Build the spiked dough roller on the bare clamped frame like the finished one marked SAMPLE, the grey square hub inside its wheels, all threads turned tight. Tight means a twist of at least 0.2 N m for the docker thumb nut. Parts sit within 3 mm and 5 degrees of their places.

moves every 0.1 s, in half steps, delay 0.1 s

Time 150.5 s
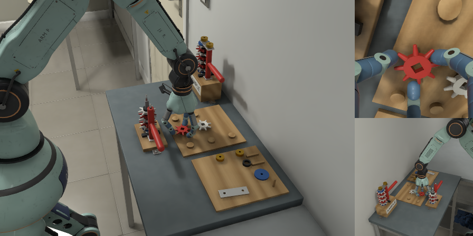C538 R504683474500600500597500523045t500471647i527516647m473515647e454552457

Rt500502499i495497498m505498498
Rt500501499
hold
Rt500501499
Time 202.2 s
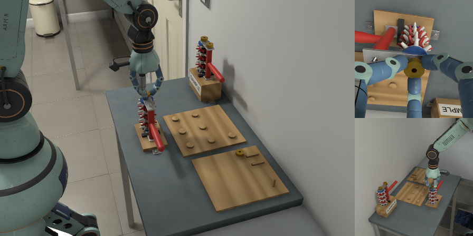C538 R477650478500600500519500598020t500483646i516509646m484510646e419531448

R500498500502606501500
R500498500500606500500
R500500500500606500500
R500498500502606501500
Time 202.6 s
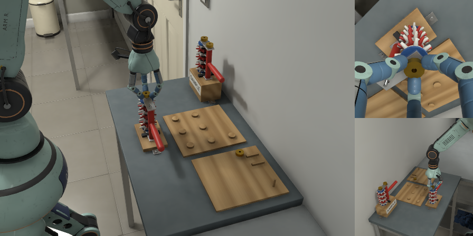C538 R477650478500600500584500555020t500483646i516509646m484510646e419531448

R502498501502604501500
R502498501500606500500
R500498500500606500500
R500498500502606501500
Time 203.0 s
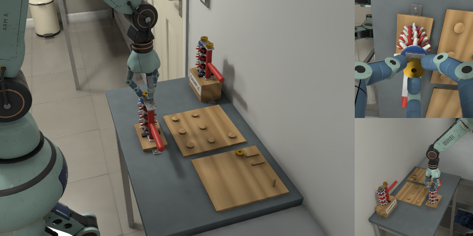C538 R477650478500600500598500479020t500483646i516509646m484509646e419531448

R500498500502606501500
R500498500500604500500
R500498500500604500500
R500498500500604500500
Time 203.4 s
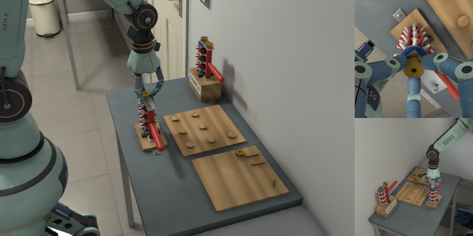C538 R477650479500600500554500416020t500483646i516509646m484509646e419531448

R501498498500606500500
R501498498502606501500
R500498500502606501500t500507497i492496496m507494496
R500498500500608500500t500503499i497498499m503498499
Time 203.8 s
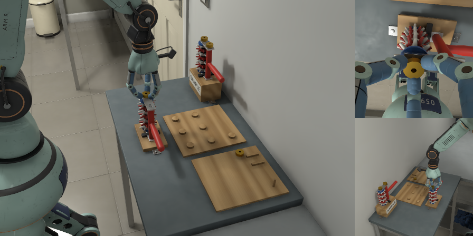C538 R477650478500600501478500402020t500483646i515509646m484509646e419531448

R500498500500596500500t500499500i501501500m499501500
R500500500500546500500t500497500i503502500m498502500
R501502498500488500500t500496500i503502500m497501500
R500502500500440500500
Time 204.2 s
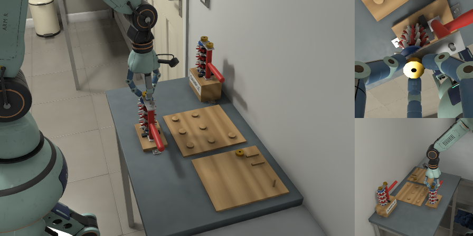C538 R477650478500600500435500424025t500480647i518511646m482511646e419531448

R500502500500408500500t500498500
R500502500498396499500t500498500
R500500500498394499500i501500500m499501500
R500500500500394500500
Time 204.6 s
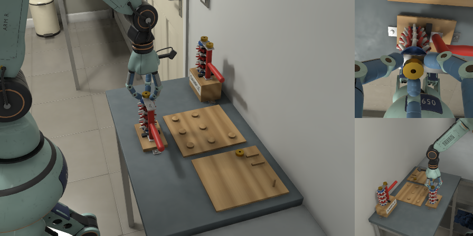C538 R477651478500600500497500400030t500477647i519512646m481511646e419531448

R500500500500394500500
R500500500500394500500m499500500
R500500500500394500500
R500500500500394500500
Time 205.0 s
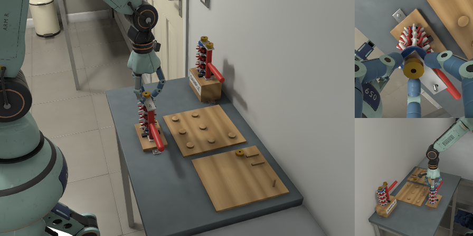C538 R477651478500600500569500428031t500476647i520512646m480512646e419531448

R500500500501394498500
R500500500501394498500i501500500
R500500500498394499500
R500500500498394499500
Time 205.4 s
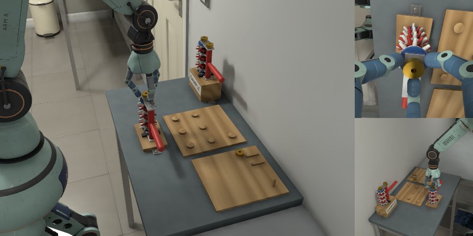C538 R477651478500600500600500498032t500476647i520512646m479512647e419531448

R500500500500394500500
R500500500500394500500
R500500500498394499500
R500500500498394499500
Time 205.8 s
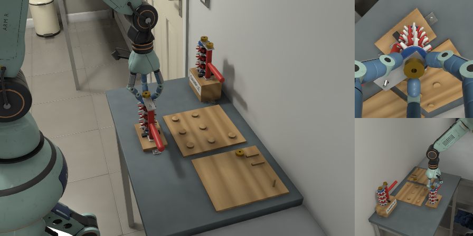C538 R477651478500600500571500571032t500476647i521512646m479512647e419531448

R500500500500394500500
R500500500500394500500
R500500500500394500500
R500500500500394500500
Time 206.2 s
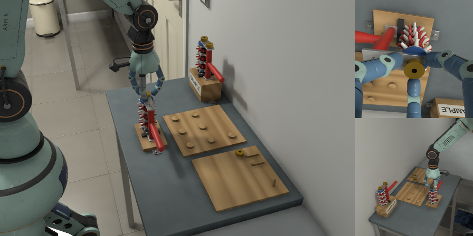C538 R477651478500600500498500600032t500476647i521512646m479512647e419531448

R500500500499394497500
R500500500499394497500
R500500500500394500500
R500500500500394500500
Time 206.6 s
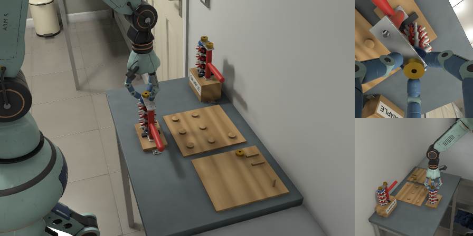C538 R477651478500600500427500569032t500476647i521512646m479512647e419531448

R500500500498396499500t500505500i496498500m504498500
R500500500498394499500
R500500500500400500500t500505500i496498500m504498500
R500500500500436500500t500505500i496498500m504497500
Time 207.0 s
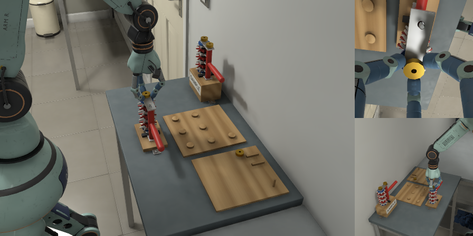C538 R477651478500600500400500497025t500480647i518510646m482510647e419531448

Rt500503500i496498500m501500500
Rt500503498i497498498m504498498
Rt500506497i493495496m508496496
R500500500500508500500t500507496i492495495m510495495
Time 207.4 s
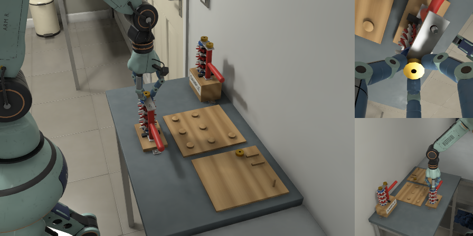C538 R477651478500600500402500479022t500482647i516510646m483510647e419531448

R500500500500546500500i493495496m509495496
R500500500500586500500
R500498500502604501500t500507497i492495496m508494496
R500498500502606501500t500508496i491495495m509493495
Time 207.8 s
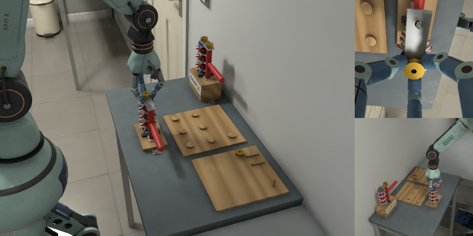C538 R477651478500600500402500522021t500482646i516509646m485510646e419531448

R500498500500608500500t500509496i489494495m510492494
R500498500500608500500t500510496
R500498500500610500500
R501498498500610500500
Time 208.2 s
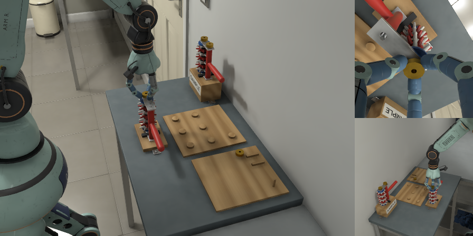C538 R477651478500600500449500586020t500483646i516509646m485510646e419531448

R500498500502608501500
R500498500502608501500
R500498500501610503500
R500498500499608502500
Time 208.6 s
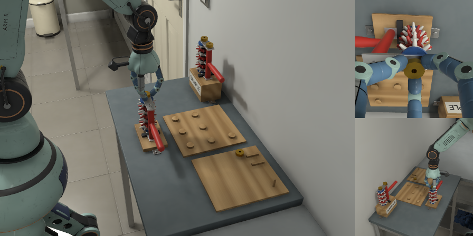C538 R477651478500600500527500596020t500483646i516509646m485510646e419531448

R500498500500610500500
R500498500500610500500i488494494m509491495
R501498498502608501500
R500498500502608501500
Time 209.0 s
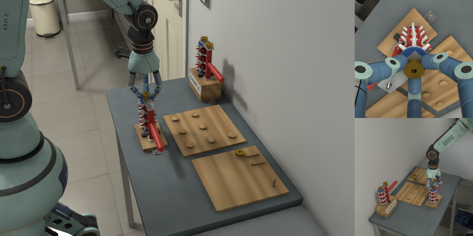C538 R477651478500600500589500546020t500483646i516509646m485510646e419531448

R500498500500610500500
R500498500500608500500
R501498498500610500500
R501498498500610500500
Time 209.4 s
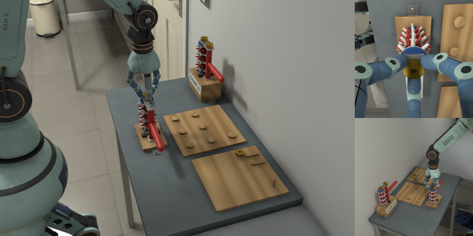C538 R477651479500600500594500466020t500483646i516509646m484509646e419531448

R500498500500608500500
R500498500502610501500
R500498500502610501500
R500498500500608500500
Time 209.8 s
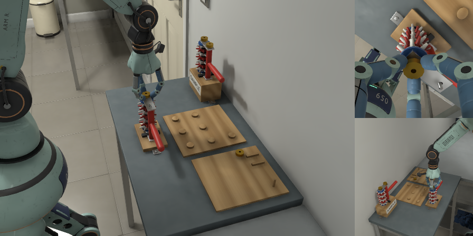C538 R477651478500600500540501408020t500482647i515509646m484509646e419531448

R500498500500610500500
R500498500500610500500t500507497i492495496m507493496
R500498500500608500500t500502499i497498499m503498499
R500498500500592500500t500499500i501501500m499501500
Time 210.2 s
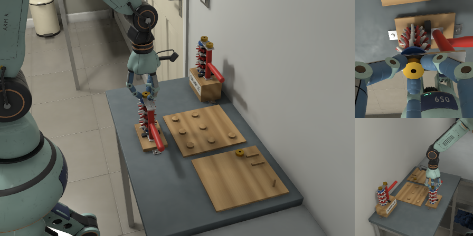C538 R477651478500600500460500408020t500482647i515509646m484509646e419531448

R500498500500520500500t500497500i503502500m497501500
R500500500500438500500t500495500i504502500m496502500
R500500500500398500500
R500500500500392500500i502501500m498501500
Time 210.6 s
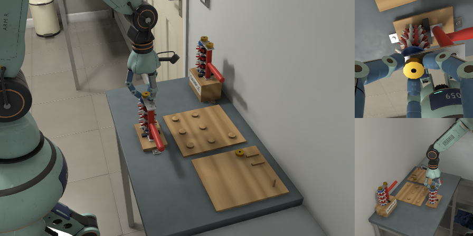C538 R477651478500600500464500407029t500478647i519511646m481511647e419531448

R500500500500392500500
R500500500500390500500
R500500500499392497500
R500500500499392497500
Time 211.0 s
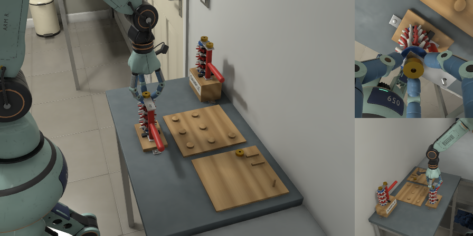C538 R477651478500600500543500410031t500476647i520512646m479512647e419531448

R500500500500390500500
R500500500500392500500i501500500
R500500500500392500500
R500500500498392499500
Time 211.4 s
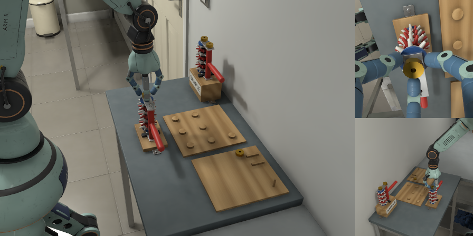C538 R477651478500600500595500470032t500476647i521512646m479512647e419531448

R500500500498392499500
R500500500500390500500
R500500500500390500500
R500500500500392500500
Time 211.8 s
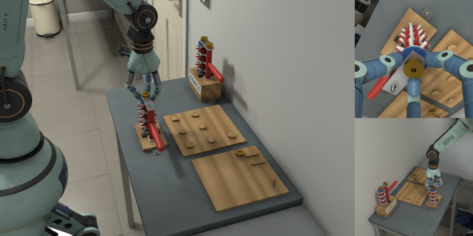C538 R477651478500600500587500550032t500476647i521512646m479512647e419531448

R500500500498392499500
R500500500498392499500
R500500500500392500500
R500500500500392500500
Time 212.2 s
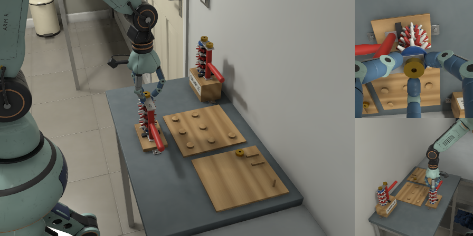C538 R477651478500600500524500597032t500476647i521512646m479512647e419531448

R500500500500390500500
R500500500500390500500
R500500500499392497500
R500500500499392497500
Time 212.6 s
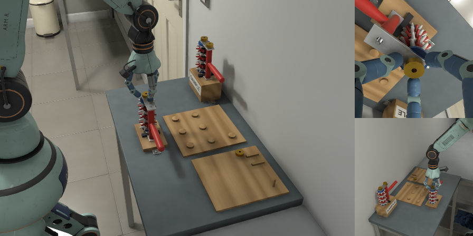C538 R477651478499600500445500584032t500476647i521512646m479512647e419531448

R500500500500390500500
R500500500500390500500t500506500i496498500m505497500
R500500500500390500500
R500500500499398497500t500506500i496498500m505497500
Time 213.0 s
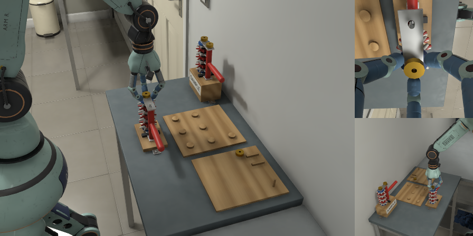C538 R477651478500600500401500517027t500480647i519511646m482511647e419531448

R500500500499438497500t500501500i496498500
R498500499500478500500t500501499i499500500
Rt500505498i495497498m507497497
Rt500509496i492495496m510495495
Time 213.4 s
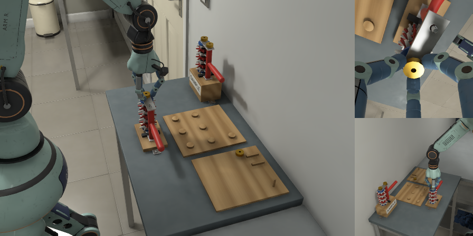C538 R477651478500600500402500478023t500481647i517510647m483509648e419531448

R500500500500508500500
R500500500500546500500i493495496
R500500500500588500500m509494495
R501498498500606500500t500508497i492495496m509493495
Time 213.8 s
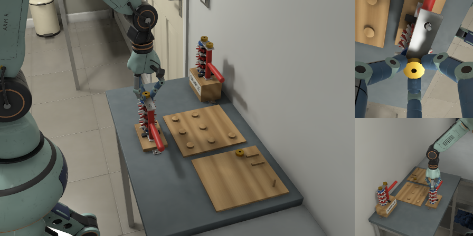C538 R477651479500600500400500502020t500483647i516509646m485510647e419531448

R501498498502608501500t500509496i491494495m510492494
R500500500502608501500t500510496i490493495m511491494
R500498500499608502500i489493494m511490493
R500498500499610502500
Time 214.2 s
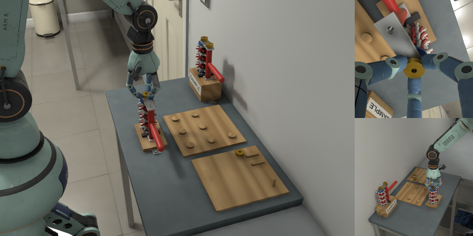C538 R477651478500600500433500574020t500483647i516509646m485510647e419531448

R500500500502610501500t500510495
R501498498502610501500
R500498500500608500500
R500498500500608500500
